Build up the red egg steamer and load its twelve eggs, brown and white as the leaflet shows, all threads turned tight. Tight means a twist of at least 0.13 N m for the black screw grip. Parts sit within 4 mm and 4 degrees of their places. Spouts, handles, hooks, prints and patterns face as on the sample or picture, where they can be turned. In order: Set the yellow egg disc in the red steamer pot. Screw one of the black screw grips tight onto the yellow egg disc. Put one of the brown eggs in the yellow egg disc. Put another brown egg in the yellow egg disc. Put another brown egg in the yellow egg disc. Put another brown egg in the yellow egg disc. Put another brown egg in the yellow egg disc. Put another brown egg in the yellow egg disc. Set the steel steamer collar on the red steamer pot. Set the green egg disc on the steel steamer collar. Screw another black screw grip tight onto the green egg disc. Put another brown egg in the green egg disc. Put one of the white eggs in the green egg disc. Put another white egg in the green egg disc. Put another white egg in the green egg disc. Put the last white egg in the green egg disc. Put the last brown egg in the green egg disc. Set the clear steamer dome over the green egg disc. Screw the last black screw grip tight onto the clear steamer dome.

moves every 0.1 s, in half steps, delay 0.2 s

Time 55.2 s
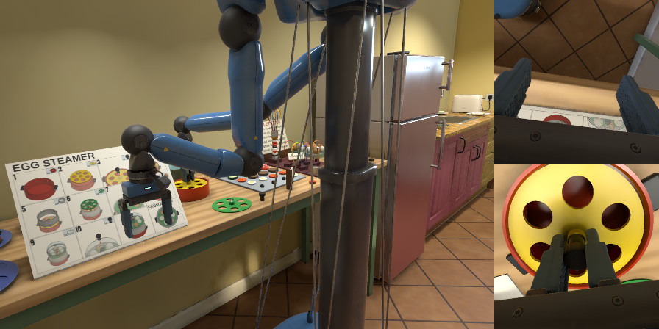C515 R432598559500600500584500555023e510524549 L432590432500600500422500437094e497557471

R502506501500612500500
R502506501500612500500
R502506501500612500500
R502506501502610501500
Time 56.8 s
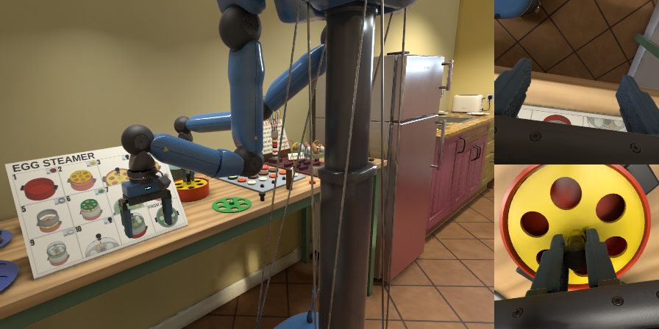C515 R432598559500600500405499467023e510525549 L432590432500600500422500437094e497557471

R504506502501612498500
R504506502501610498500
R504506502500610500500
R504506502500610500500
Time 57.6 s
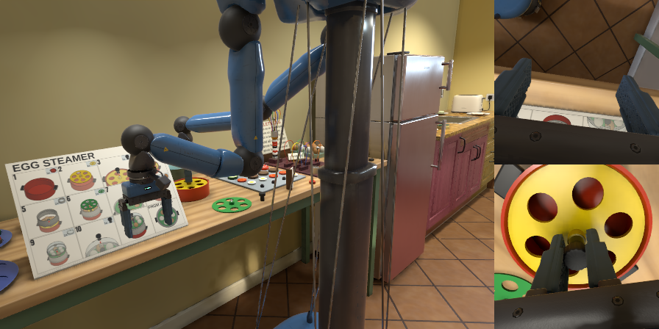C515 R432598559500600500482500598023e510525549 L432590432500600500422500437094e497557471

hold
hold
hold
hold
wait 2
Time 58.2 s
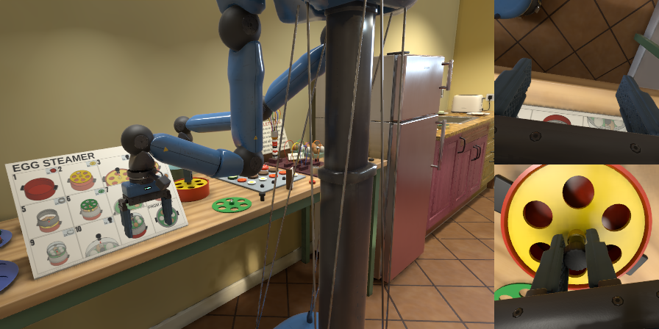C515 R432598559500600500495500600023e511525549 L432590432500600500422500437094e497557471

R500500500
hold
hold
hold
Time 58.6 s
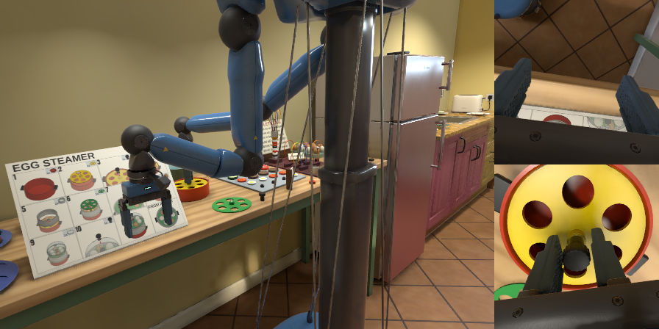C515 R433598560500600500495500600033e511525549 L432590432500600500422500437094e497557471

R500498500500470500500
R500500500500436500500
R500500500500416500500
R500498500500402500500
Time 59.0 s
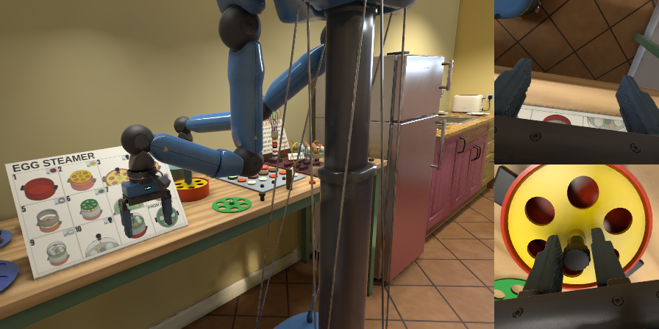C515 R433598559500600500478500598033e510525549 L432590432500600500422500437094e497557471

R500498500500396500500
R501500498500398500500
R501500498500410500500
R500500500500428500467
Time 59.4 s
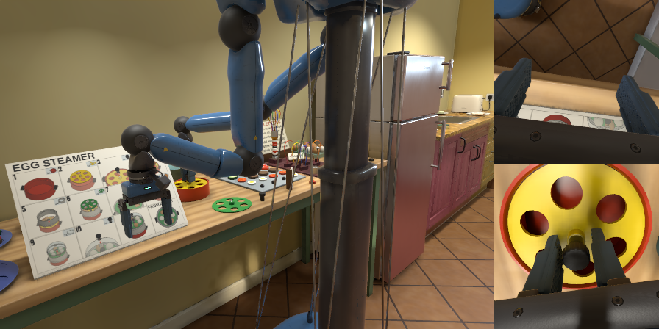C515 R432598559500600500418500557033e510525549 L432590432500600500422500437094e497557471

R500498500500458500500
hold
R502500501
R502502501
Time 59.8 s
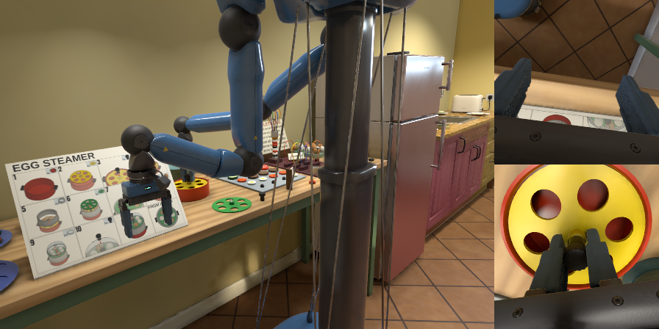C515 R432598559500600500401500517025e510525549 L432590432500600500422500437094e497557471

R503510499
R504520500
R504522500
hold
hold
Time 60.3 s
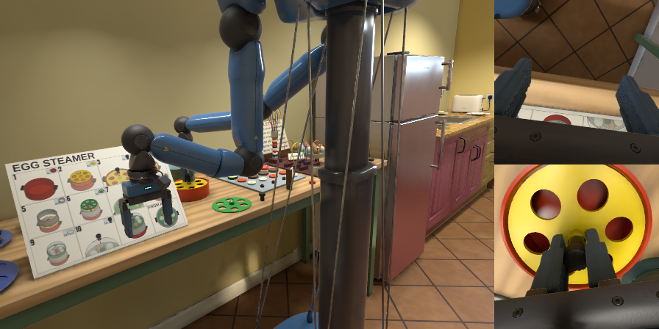C515 R433598559500600500401500516023e510524549 L432590432499600500422499437094e497557471

R504522500500528500500
R504522500500556500500
R504522500500574500500
R504522500500584500500
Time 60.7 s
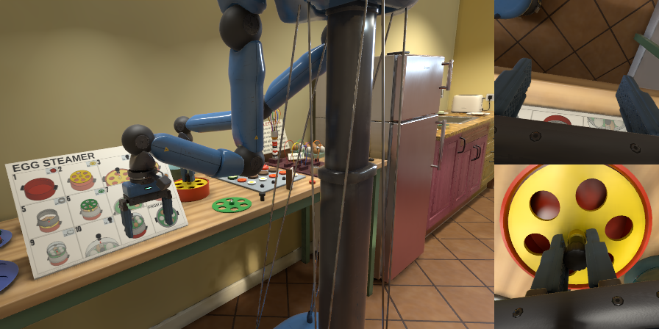C515 R433598559500600500403500525023e510524549 L432590432499600500422500437094e497557471

R504522500500580500500
R504522500500566500500
R504522500500540500500
hold
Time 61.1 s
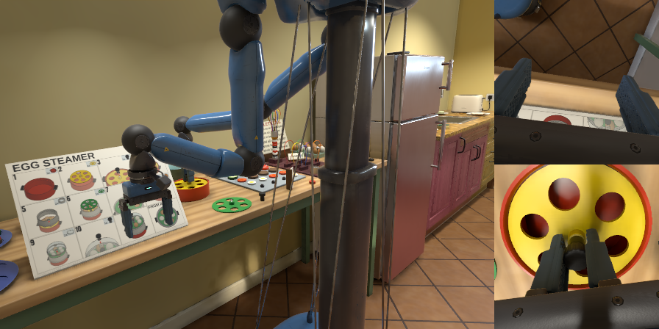C515 R432598559500600500432500573024e510524549 L432590432499600500422500437094e497557471

hold
R504510500
R503500499499502497500
R501498498499488497500
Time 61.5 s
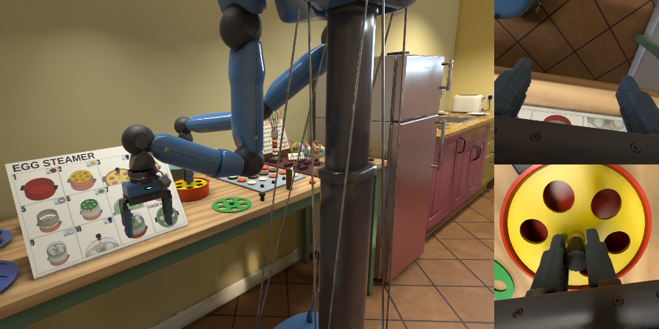C515 R432598559499600500444499583023e510524549 L432590432499600500422500437094e497557471

R501498498501474498500
R503500499500480500500
R503500499500494500518
hold
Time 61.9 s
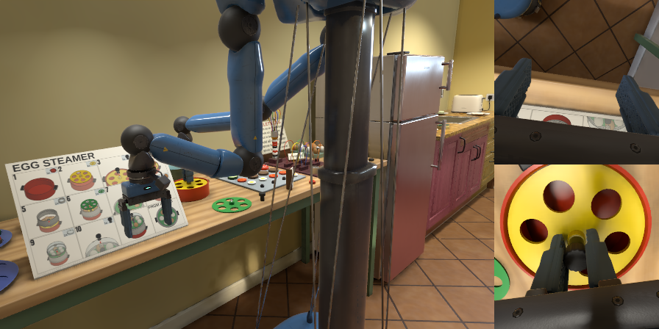C515 R432598559500600500437500578023e510525548 L432590432500600500422500437094e497557471

hold
hold
hold
hold
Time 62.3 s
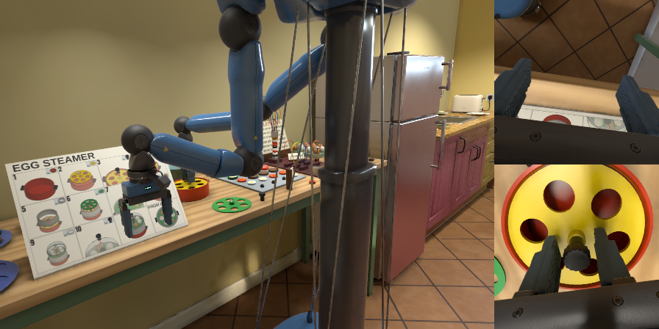C515 R432598559500600500435500576041e511525548 L432590432500600500422500437094e497557471

R513498510500498500505
R530494521500496500500
R553488539500494500500
R571484555500490500500
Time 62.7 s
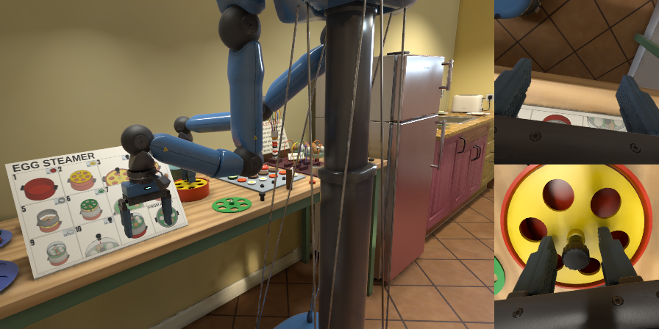C515 R433598560500600500434500576046e512526549 L432590432500600500422500437094e497557471

R580482563498490499500
R584482564498490499500
R584482564501488498500
R582482564501488498500
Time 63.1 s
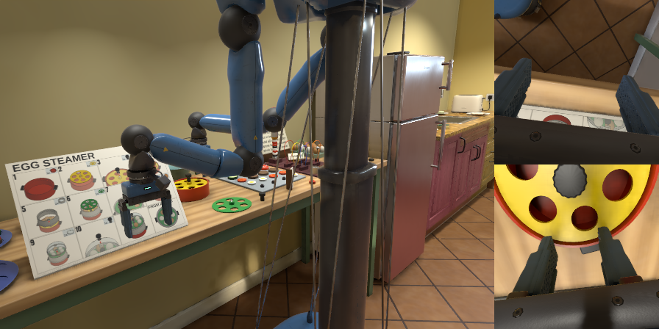C515 R448594571500600500430500571046e525538552 L432590432500600500422500437094e497557471

R582480564501490498500
R584482564501490498500
R584482564500490500500
R582482564500490500500
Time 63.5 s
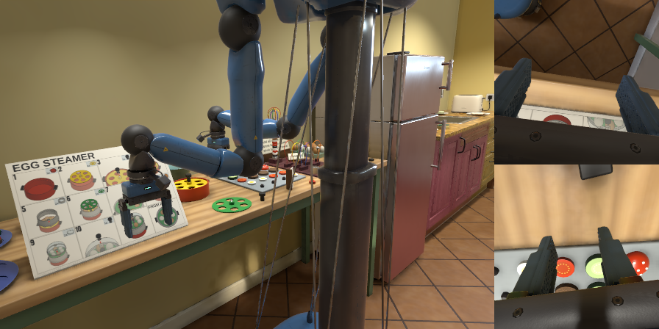C515 R466590585500600500424500565046e539546556 L432590432500600500422500437094e497557471

R582480564501490498500
R582480564502490501500
R582482564505490504500
R582482564509488506500
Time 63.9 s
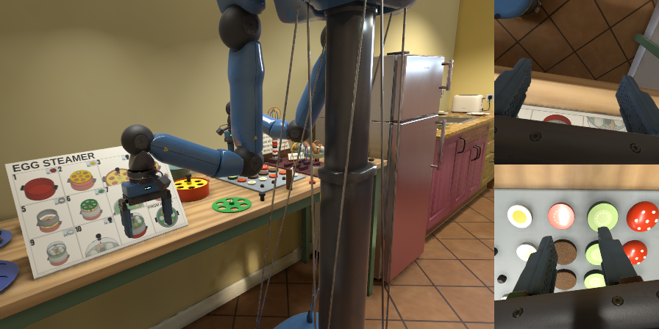C515 R485586599499600500419500559046e549550558 L432590432500600500422500437094e497557471

R582480564510488506500
R584480564509490504500
R582482564510490502500
R582480564511490500500
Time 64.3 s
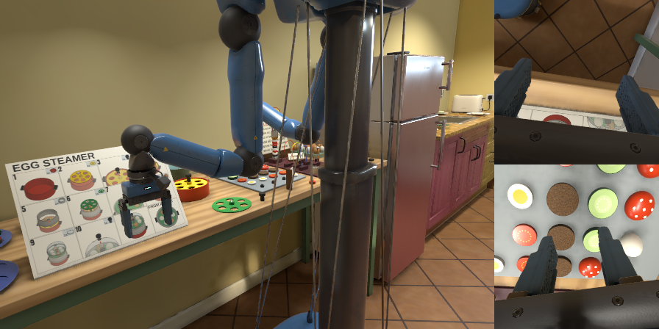C515 R503581614494600505414493551046e559553559 L432590432500600500422500437094e497557471

R582480564509490499500
R582482564507490499500
R581480566508490497500
R583480566509490495500
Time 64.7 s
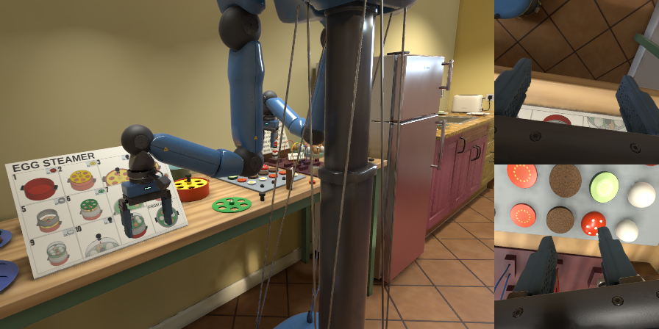C515 R522577628492599511411488544046e565553561 L432590432500600500422500437094e497557471

R584482564507490494500
R582486564505490493500
R582492564500490494500
R583496566497490492500
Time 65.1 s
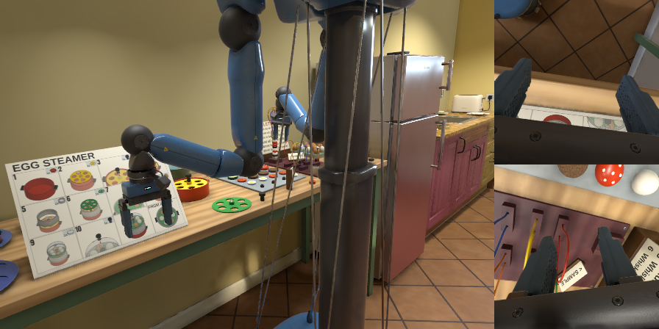C515 R540573642494599516407488535046e569552567 L432590432500600500422500437094e497557471

R583502566492490493500
R582506564488490493500
R581508561483490493500
R581510561483492495500
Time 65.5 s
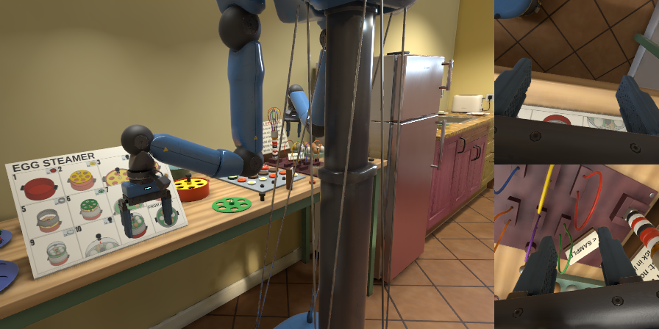C515 R559572657497599513404494528046e573548578 L432590432500600500422500437094e497557471

R582510564488490497500
R580512563494490500500
R574528558500490500500
R564548550503488499500
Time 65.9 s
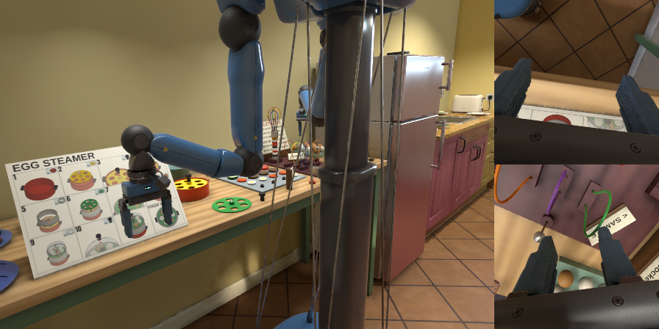C515 R577574671500600500402500521046e578539594 L432590432500600500422500437094e497557471

R542570534503486499500
R520584519503488499500
R506572507501492498500
R499546502
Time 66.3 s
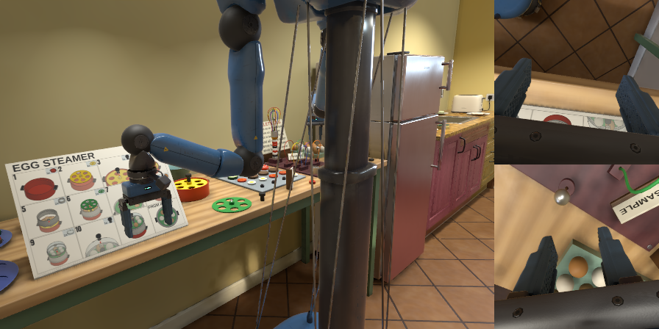C515 R591585682500600500401500511046e585531602 L432590432500600500422500437094e497557471

R496522500502498501500
R498506499
hold
hold
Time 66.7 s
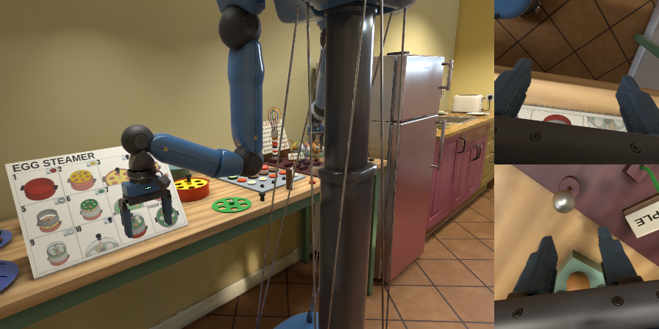C515 R592596683500600499400500508046e585530604 L432590432500600500422500437094e497557471

hold
B505493500
B514480500
B522467500
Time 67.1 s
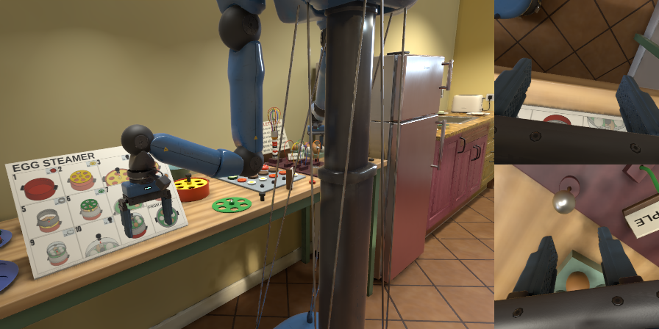C515 R592596683500600500400500507046e585530603 L432590432500600500422500437094e497557471

R504512512 B526461500
B526462500
B521470500
B511484501
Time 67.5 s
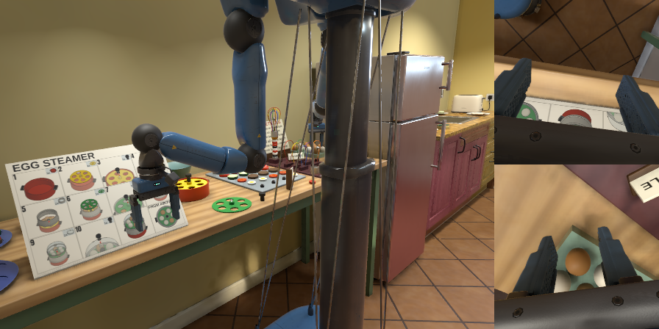C515 R595594693500600501400500507046e589530617 L435591442500600501422500437094e501557486

hold
hold
hold
hold
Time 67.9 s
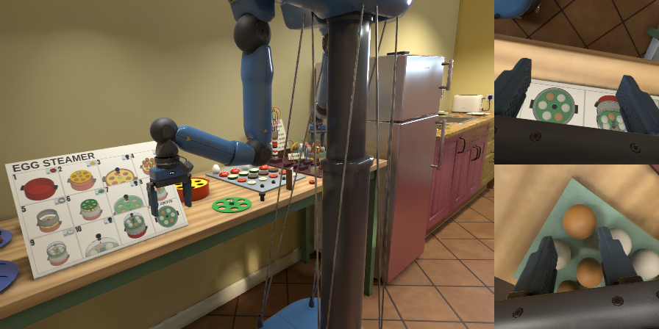C515 R600598710500600499400500507046e592530628 L440589459499600499423499437094e504557496

hold
hold
hold
hold
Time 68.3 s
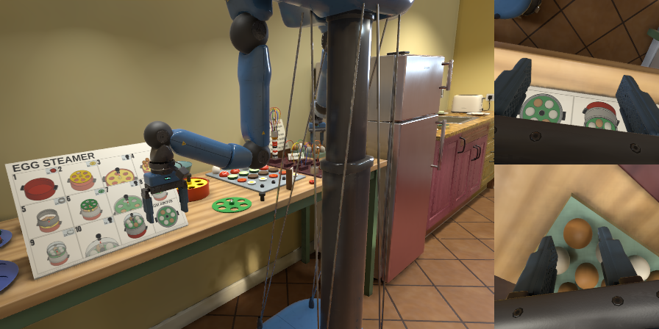C515 R598595705500600500400500507046e592530627 L439591454500600500423500437094e504557495

hold
hold
R496512500 B500500500
R496530505
